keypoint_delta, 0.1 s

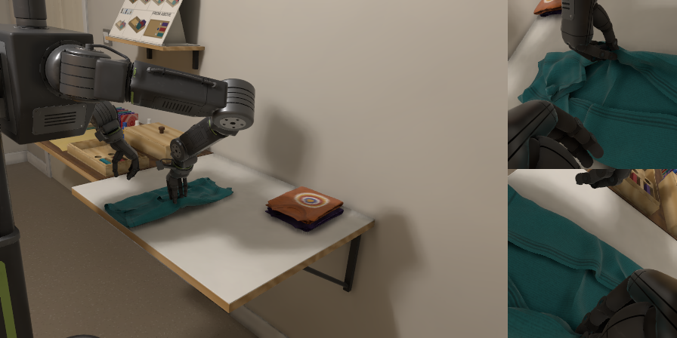R -207 560 1175, 8 98 -15, -46 17 87, 0, tips 14 34 105, 18 45 106, 4 43 107, -11 38 103, -23 40 92. L -378 511 1227, -22 97 -6, -94 -23 -27, 24, tips 13 -21 104, 17 -57 105, 3 -57 105, -10 -58 102, -23 -60 92. Base. Camera 1385, 2 35 94, 100 -7 0

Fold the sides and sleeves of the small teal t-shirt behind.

R490506511t506542471i498476487m501485491r500500500l500500500 L500500500496499499504501501t500501500i500500500m500500500r499501500l500500500 B500500500
